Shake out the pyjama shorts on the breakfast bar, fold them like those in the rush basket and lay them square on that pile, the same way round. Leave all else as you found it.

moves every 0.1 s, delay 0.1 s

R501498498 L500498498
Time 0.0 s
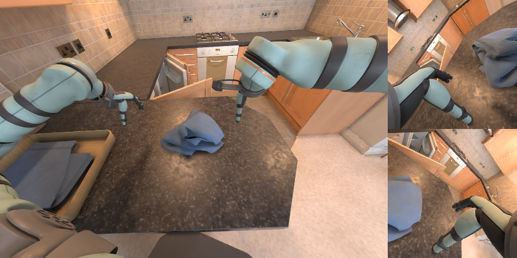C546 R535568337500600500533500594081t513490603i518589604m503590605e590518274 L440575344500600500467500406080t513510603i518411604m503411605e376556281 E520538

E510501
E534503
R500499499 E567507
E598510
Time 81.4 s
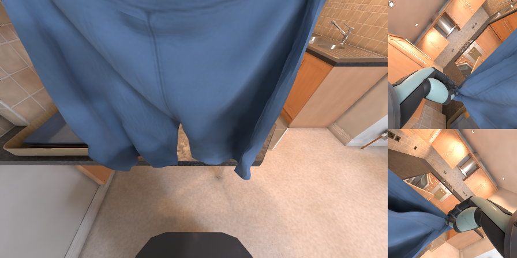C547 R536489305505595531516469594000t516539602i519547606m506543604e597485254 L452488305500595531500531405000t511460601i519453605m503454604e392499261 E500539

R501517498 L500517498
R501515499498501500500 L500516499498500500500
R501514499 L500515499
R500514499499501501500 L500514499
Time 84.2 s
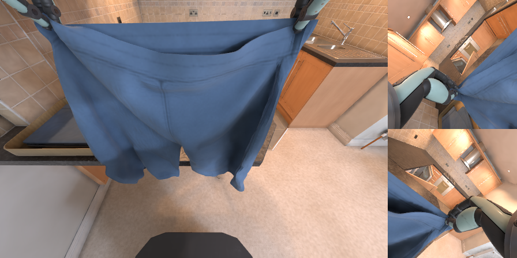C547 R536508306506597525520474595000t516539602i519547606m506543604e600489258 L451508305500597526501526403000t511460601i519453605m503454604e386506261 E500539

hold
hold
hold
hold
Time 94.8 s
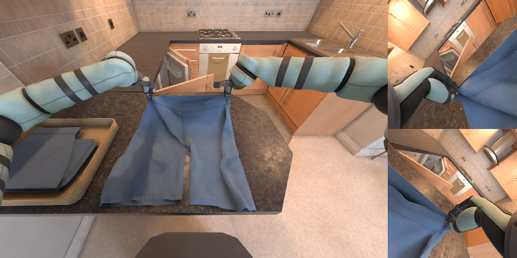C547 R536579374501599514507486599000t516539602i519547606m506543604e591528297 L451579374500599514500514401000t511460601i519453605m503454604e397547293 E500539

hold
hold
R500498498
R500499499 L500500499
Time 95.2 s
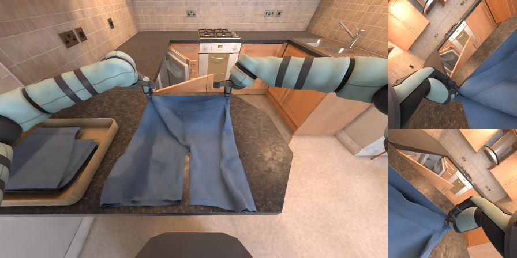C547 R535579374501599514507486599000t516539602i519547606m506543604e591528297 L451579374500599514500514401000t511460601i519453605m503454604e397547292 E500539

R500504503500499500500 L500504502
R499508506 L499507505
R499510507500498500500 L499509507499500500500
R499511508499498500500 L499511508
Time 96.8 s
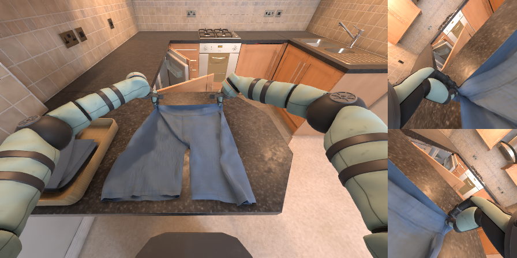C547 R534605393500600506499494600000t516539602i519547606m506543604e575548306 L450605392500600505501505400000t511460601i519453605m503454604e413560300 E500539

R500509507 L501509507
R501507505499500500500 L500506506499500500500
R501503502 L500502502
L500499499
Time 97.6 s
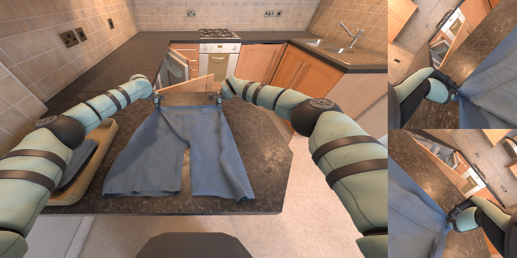C547 R533608396500600504499496600000t516539602i519547606m506543604e570551307 L450608395500600503501503400000t511460601i519453605m503454604e418561302 E500539

R500498501t498498500i499498498m497504500 L500498502t502505501i499500499m500495501
R500497502t497492502i500501499m498505501 L500497503t502511503i500498500m500497501
R501497503t498484502i501506499m498511501 L501497502t503518503i501492500m500490501
R501495503t497488502i500502499m499506501 L501496502t502514503i500496500m500495501
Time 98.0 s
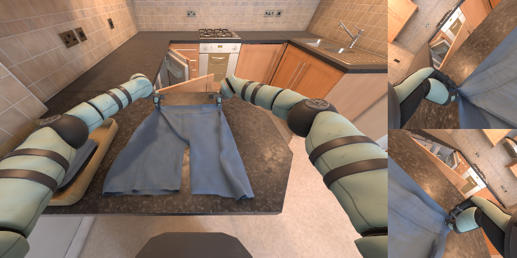C547 R534608398500600504499496600004t514532604i518550605m504549605e568552307 L450608396500600503501503400005t512468603i518450605m503450605e420561303 E500539

R500491501t498486501i500507500m499508501 L500491502t501514502i500490500m500490501
R500487500t499489500i500510500m500510500 L500486501t500511500i500486499m500488500
R501481499t500487500i500514501m500514500 L500481499t500513500i500485500m500486500
R501478497t501489500i500513501m500513500 L500477497t500510500
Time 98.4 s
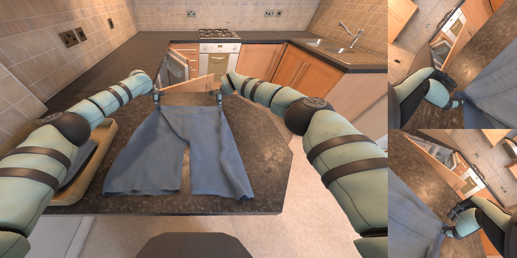C547 R534603399500600504499496600030t512518605i518560605m503560605e567550307 L450603398500600503501503400034t513483605i518436605m503437605e421559303 E500539

R504480493i500508500 L497480496501503500500t500507500
R508485489502500500500 L494485496502507500500
R511485488 L491485496503510500500
R514483486503500500500i500501500 L489483495503512499500
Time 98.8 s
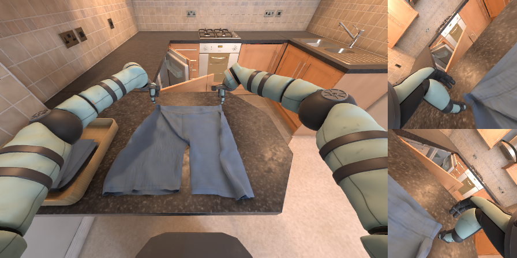C547 R536596396500600506499494600045t513510605i518568605m503569605e575544306 L447596397500600506492506401045t513490605i518431605m503432605e416556302 E500539

R515481484503500500500 L487481495503514499500
R516480483503500501500 L487480495503514499500
R516481484503500501500 L488481495503514499500
R515483485503500500500 L489482495503513499500
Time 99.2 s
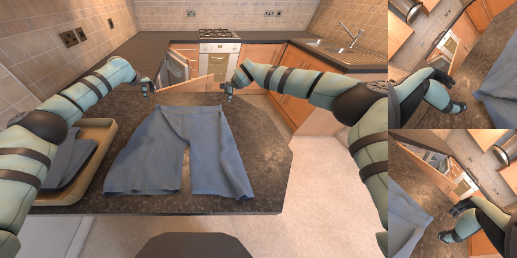C547 R543588390500599512499488599046t513510605i518569605m503569605e588537301 L442588396504599510471511405046t513490605i518431605m503432605e410555300 E500539

R512486488502500500500 L490485496503511499500
R509488491501500500500 L492488496502508500500
R505492494 L495493497501504500500
hold
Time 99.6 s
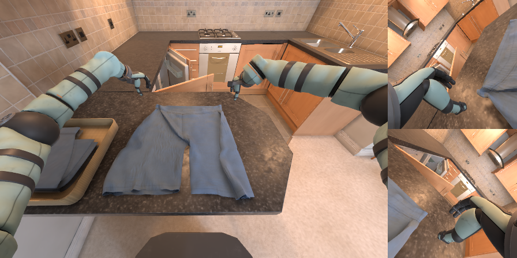C547 R547584387500599514499486599046t513510605i518569605m503569605e593534298 L439584395506599513460514410046t513490605i518431605m503432605e407555298 E500539

hold
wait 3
L501498498
hold
L501498498
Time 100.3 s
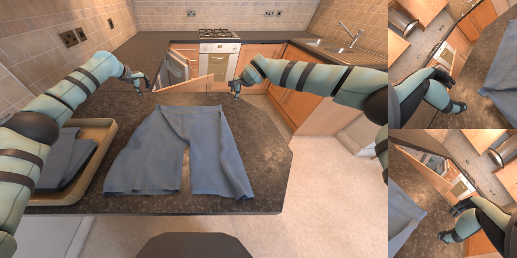C547 R547584386500599514499486599046t513510605i518569605m503569605e593534298 L439584395506599513460514410046t513490605i518431605m503432605e407555298 E500539

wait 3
R499499498500500501500
R496499496499500504500
R492500493498500508500
R488501491496501511500
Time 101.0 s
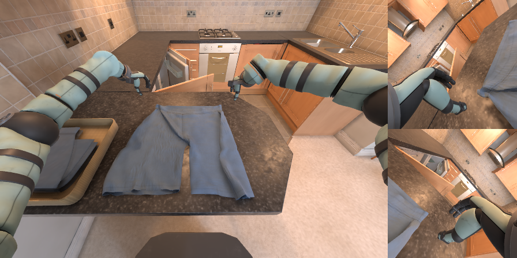C547 R546584386496599513499487599046t513510605i518569605m503569605e594535298 L439584395506599513460514409046t513490605i518431605m503432605e407555298 E500539

R484500489494501515500e501501499
R479499486493502520500e501500500
R475497483492503524500e503502498 Le503497502
R472494480489504527500e504502498
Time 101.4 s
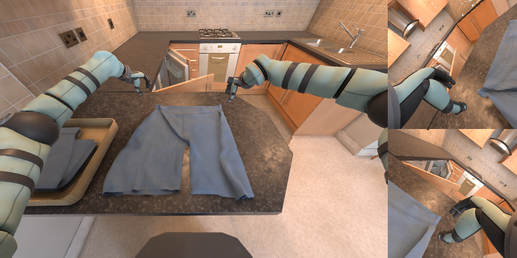C547 R537584380471595504504497600046t513510605i518569605m503569605e596535297 L439584395506599513460514409046t513490605i518431605m503432605e407554298 E500539

R470488479487505530500e505502497
R469484479485507533500e506505497
R470479479483509536500e507503496
R472472480481511539500e508502495
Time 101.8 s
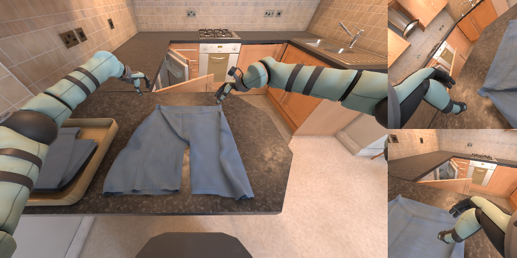C547 R524580372435576492509518598046t513510605i518569605m503569605e598535296 L439584395506599513460514409046t513490605i518431605m503432605e407554298 E500539

R476466482478512541500e508505496
R481462485475514542500e508503495
R487461489472516543500e508503495
R495461494469517543500e509504494
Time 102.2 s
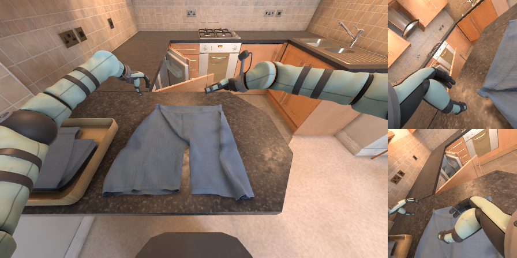C547 R511562365401514494503559581046t513510605i518569605m503569605e603535292 L439584395506599513460514409046t513490605i518431605m503432605e407554298 E500539

R502465499466518542500e509508495
R510469504464520542500e509505494
R516478506461521541500
R521487507459521539500
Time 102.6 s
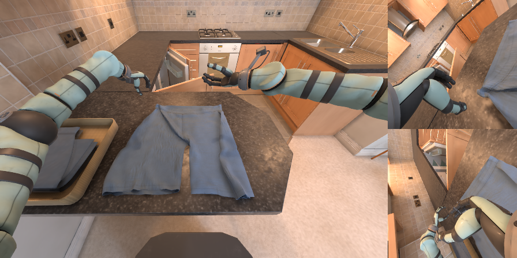C547 R514546367415458532474586543046t513510605i518569605m503569605e608535288 L439583395506599513460514409046t513490605i518431605m503432605e407554298 E500539

R523498506458521537500
R524508504456521535500e508503493
R524519499455521533500
R522528492454521530500
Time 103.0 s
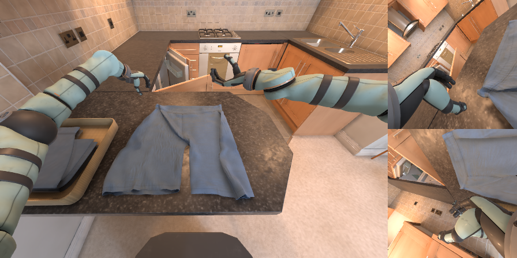C547 R526548371459462583434575502046t513510605i518569605m503569605e612537284 L439583395506599513460514409046t513490605i518431605m503432605e407554298 E500539

R519533485454520526500e506498493
R515536476454519523500e506499493
R511537468455518521500e507498492
R507536462456517518500e506498493
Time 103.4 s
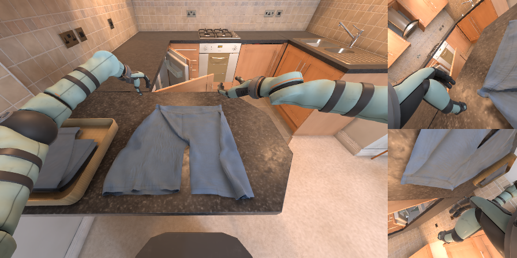C547 R535565364493520598409539486046t513510605i518569605m503569605e616536280 L439584395506599513460514409046t513490605i518431605m503432605e407554299 E500539

R504532457457515514500e504500495
R502527453459513512500e505499494
R499523451462512510500e504499495
R498518451465510508500e503498497
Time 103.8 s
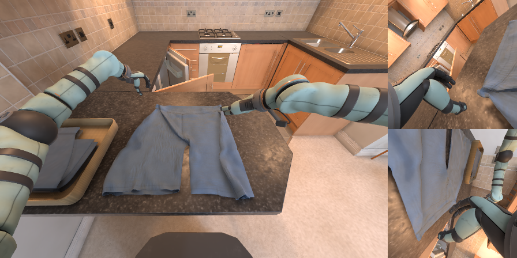C547 R537581344503574567401510492046t513510605i518569605m503569605e619536276 L439583395506599513460514409046t513490605i518431605m503432605e407554298 E500539

R497512453468508506500e502499498
R497507457471507504500e502502499
R498503462474506503500
R498501466478504503500
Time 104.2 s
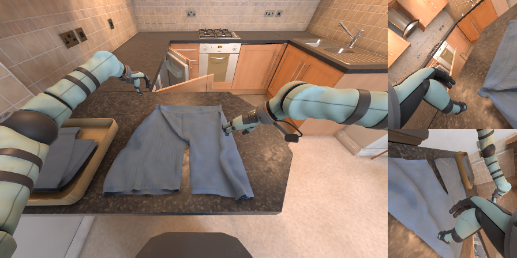C547 R537587323502596527400502503046t513510605i518569605m503569605e620535274 L439584395506599513460514409046t513490605i518431605m503432605e407554299 E500539

R498500472483503502500
R498499479487502501500
R499498486491501501500
R499498492495501501500
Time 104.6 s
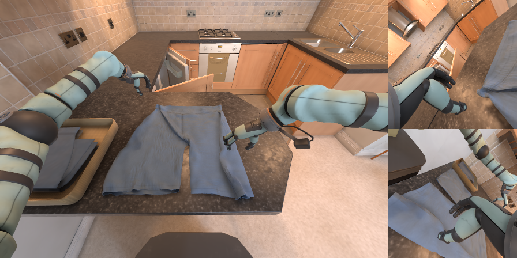C547 R536588311501600503400500507046t513510605i518569605m503569605e621535273 L439584395506599513460514409046t513490605i518431605m503432605e407554299 E500539

hold
hold
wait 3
R500498500
hold
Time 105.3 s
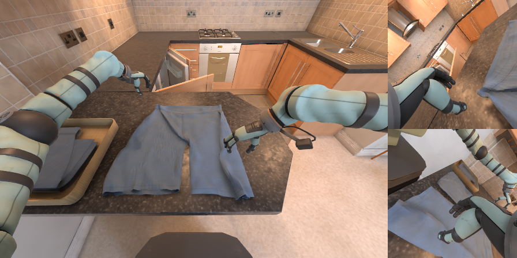C547 R536587310500600500400500507046t513510605i518569605m503569605e621535273 L439584395506599513460514409046t513490605i518431605m503432605e407554299 E500539

hold
R499500498
R497503494500501500500t500499500i500501500m500501500
R494506490
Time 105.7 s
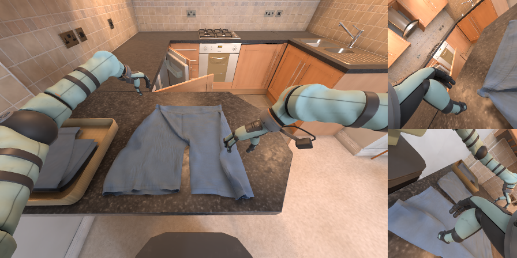C547 R536588310500600500400500508046t513510605i518569605m503569605e621535273 L439584395506599513460514409046t513490605i518431605m503432605e407554299 E500539

R493509488500502500500
R492512488500503500500
R492515488500504500500
R493517488500504500500
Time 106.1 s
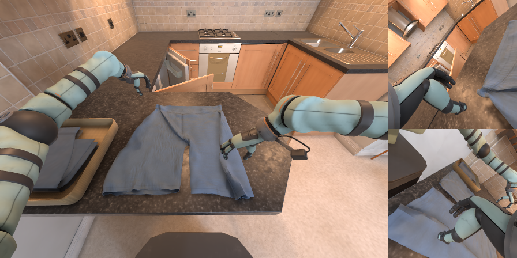C547 R533593306500600500401500511048t513509605i518569605m503570605e621537274 L439584395506599513460514409046t513490605i518431605m503432605e407554299 E500539

R494519489500503500500
R496519492501502500500
R498518494
R498517496
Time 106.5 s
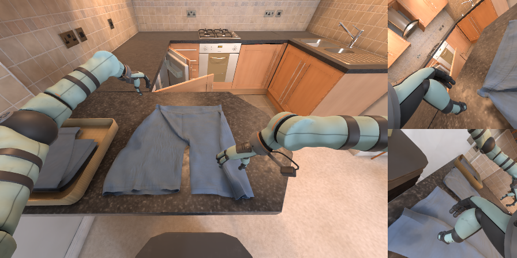C547 R530602302500600500401500515048t513509605i518569605m503570605e620541276 L439584395506599513460514409046t513490605i518431605m503432605e407554299 E500539

R499515497
R500513498
R500507499
hold
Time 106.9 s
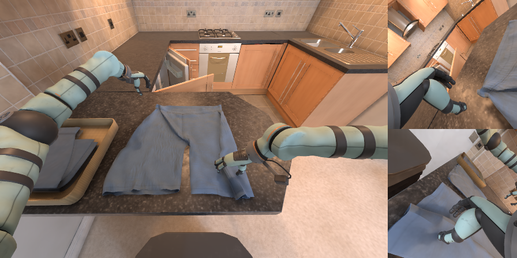C547 R530609301500600500401500515048t513509605i518569605m503570605e620544277 L439584395506599513460514409046t513490605i518431605m503432605e407554299 E500539

hold
Rt500503500i500497500m501497500
Rt500505500i500495500m501495500
Rm500495500
Ri500498500m500499500
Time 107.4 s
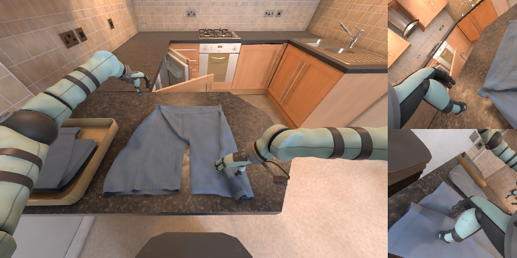C547 R530609301500600500401500515040t513513605i518565605m504566605e620544277 L439584395506599513460514409046t513490605i518431605m503432605e407554299 E500539

Rt501515498i500491499m500495499
Rt500503500i500498500m500498500
Rt500512498i500491499m500494499
Rt499499500i500499500m500499500
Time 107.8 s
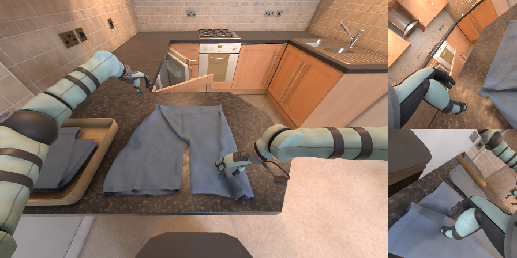C547 R530609301500600500401500515028t513521604i518560605m504562605e620544277 L439584395506599513460514409046t513490605i518431605m503432605e407554299 E500539

Rt499500500i500497500m500495500
Rt501511497i499493498m500496499
Rt502524491i499484495m500491497
Rt503529489i499482494m500491497
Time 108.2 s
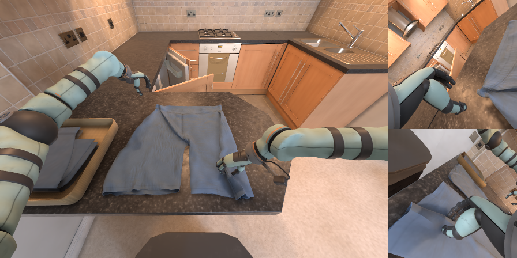C547 R530609301500600500401500515010t514531602i517551603m504557604e620544277 L439584395506599513460514409046t513490605i518431605m503432605e407554299 E500539

Rt503522490i500485495m500491498
Rt503519490i500485494m500492498
Rt503521489i499483493m500493498
Rt503522488i498482492m500492498
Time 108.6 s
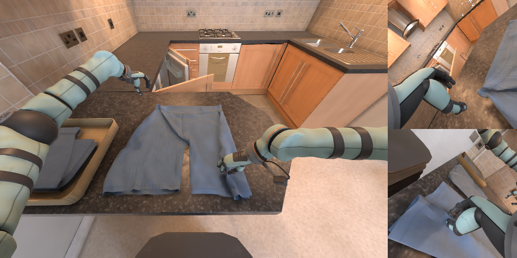C547 R530609301500600500401500515000t514540599i522547603m503549602e620544277 L439584395506599513460514409046t513490605i518431605m503432605e407554299 E500539

Rt503521488m501493498
Ri494485493m501491497
Rt505519488i497482491m501490496
Ri498481491
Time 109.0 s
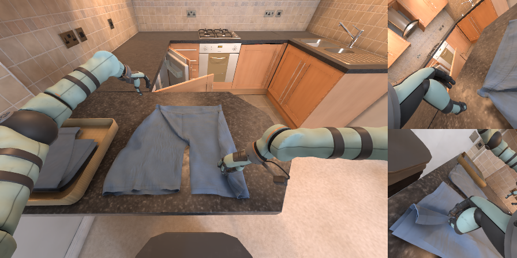C547 R530609301500600500401500515000t511543599i518546603m503549604e620544277 L439584395506599513460514409046t513490605i518431605m503432605e407554299 E500539

Rt506520487i498480490
Rm501489495
Rt507521487
hold
R501493498500500499500
R502487498499500498500
R504483499499500497500t506522486i497480489m501489495
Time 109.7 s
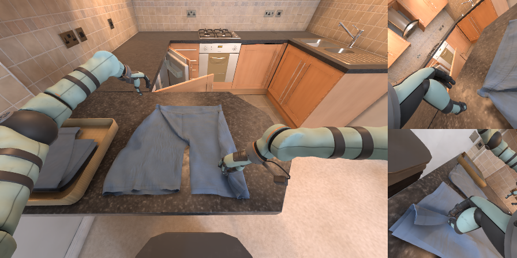C547 R531607301501600500401501515000t511543599i519545604m503549604e620542277 L439584395506599513460514409046t513490605i518431605m503432605e407554299 E500539

R505482499500500497500
R507483498500501497500
R509484498499500497500
R512487498499500498500i497479489
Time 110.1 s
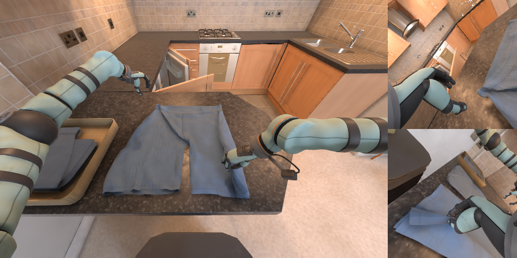C547 R533600301506600499401506516000t511543599i519546604m503549604e621537274 L439584395506599513460514409046t513490605i518431605m503432605e407554299 E500539

R515491498m501488494
R520494497500500501500
R525495497501500503500
R527496497501500504500
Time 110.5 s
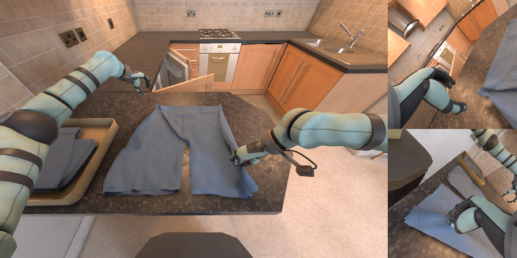C547 R541597300505600499401505516000t510543600i518545604m502548604e626535264 L439584395506599513460514409046t513490605i518431605m503432605e407554299 E500539

R527498497501500504500
R524501497501500505500t507523485
R520504498501500505500
R518508498500500505500
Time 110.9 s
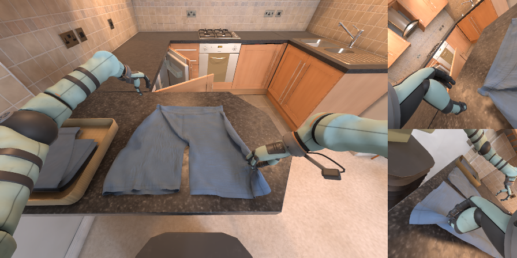C547 R551597300499600501401498516000t510543600i518545604m501548604e630534254 L439583395506599513460514409046t513490605i518431605m503432605e407554299 E500539

R516510498500500505500
R513512498501500504500
R512512498501500503500
R510512497501500503500
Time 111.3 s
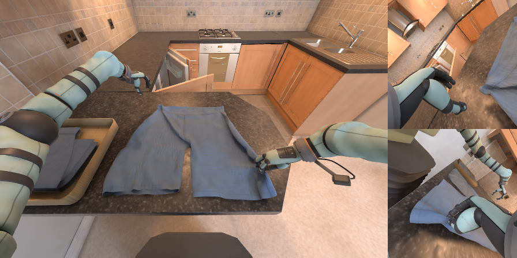C547 R559602300490600502402490516000t510543600i518545604m501548604e632534247 L439584395506599513460514409046t513490605i518431605m503432605e407554299 E500539

R509512498501500503500
R506507499
hold
R500499499500500500500
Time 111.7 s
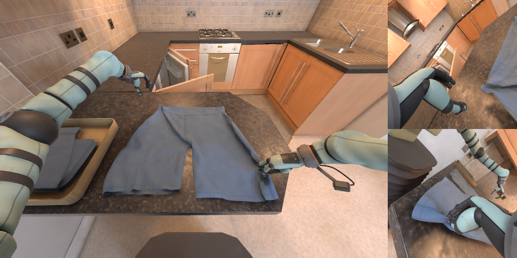C547 R562607299487599502402487516000t510543600i518545604m501548604e632535246 L439584395506599513460514409046t513490605i518431605m503432605e407554299 E500539

hold
hold
R500498498501500504500
R501499498501500508500
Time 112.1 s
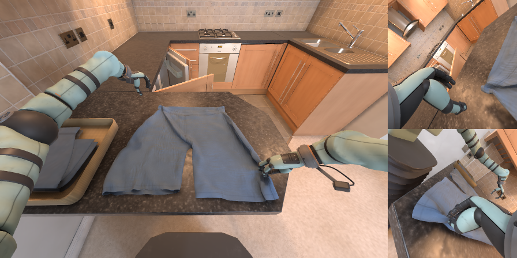C547 R562607299486599502402486515000t510543600i518545604m501548604e632535246 L439584395506599513460514409046t513490605i518431605m503432605e407554299 E500539

R502499499501500508500
R502499499501499506500
R501500499501499506500i498479488e502509499
R500500499501499507500e505518494
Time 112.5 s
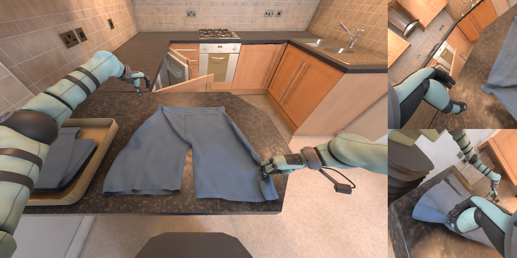C547 R562607299475597504404475514000t510543600i518545604m501548604e633536244 L439584395506599513460514409046t513490605i518431605m503432605e407554299 E500539

R498500498501498507500e506531492
R501499498501500508500e507541484
R505498498502501508500e507536483
R505499498502501508500e503525487
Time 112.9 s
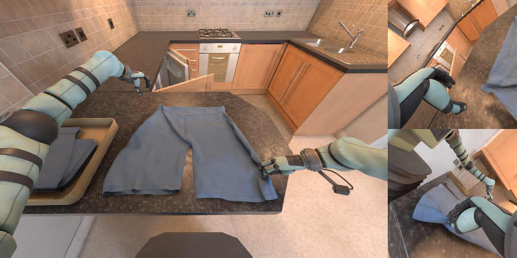C547 R562607299464593504408464513000t510543600i518545604m501548604e635549238 L439583395506599513460514409046t513490605i518431605m503432605e407554299 E500539

R503500499502500511500e501537487
R502500499502499515500e498553484
R503500499502499515500e494554483
R503500498502500513500e490549486
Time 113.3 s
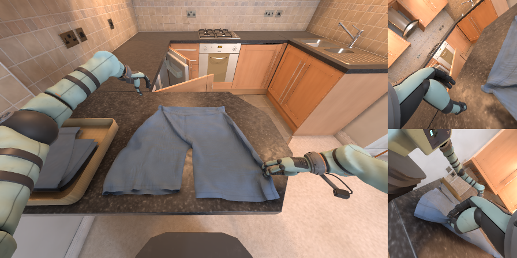C547 R563607299447585507416447511000t510543600i518545604m501548604e635569231 L439584395506599513460514409046t513490605i518431605m503432605e407554299 E500539

R502500498502500511500e488543489
R502500498502500509500e488536493
R501499499501500506500
hold
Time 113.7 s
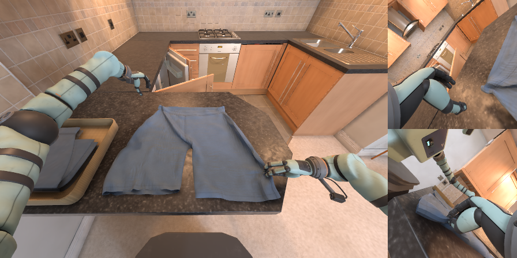C547 R564607299434575509426434509000t510543600i518545604m501548604e630583227 L439583395506599513460514409046t513490605i518431605m503432605e407554299 E500539

hold
hold
R499498499e497505502
R500497500t506517491i499484492m502491496e496508502
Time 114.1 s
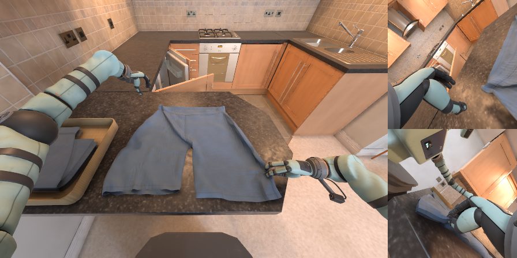C547 R564607299434574509426433509000t510543600i518545604m501548604e630584226 L439583395506599513460514409046t513490605i518431605m503432605e407554299 E500539

R501496500t504498500i499498498m502501499e497507502
R504496500t503488504i500504500m502502500e497506503
R508494500t504479505i501511501m502508501e497506500
R511492499t505471504i501518501m502512500e497506500
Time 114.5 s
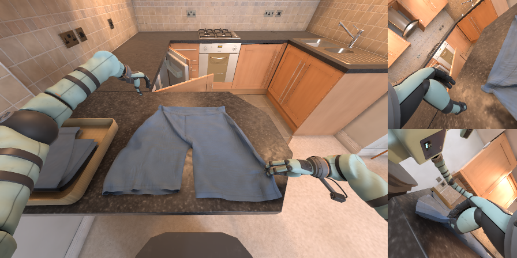C547 R565606300434574509426433509000t509538601i517547604m503551605e628587226 L439584395506599513460514409046t513490605i518431605m503432605e407554299 E500539

R513488500t503478502i500515501e497506501
R513484501500500499500t500491500i500507500m500506500e496508503
R508483503499500496500t499500500i499500500e497506507
R501484506499500493500i500498500m499499500e500500512
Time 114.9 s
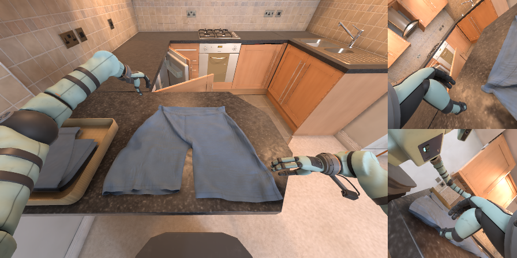C547 R571602300434575509426434509035t513515604i518563605m504561605e627589226 L439583395506599513460514409046t513490605i518431605m503432605e407554299 E500539

R497483508499501491500e504490515
R496482510499501489500
R495482512498501488500t500501500
R493483514498502487500
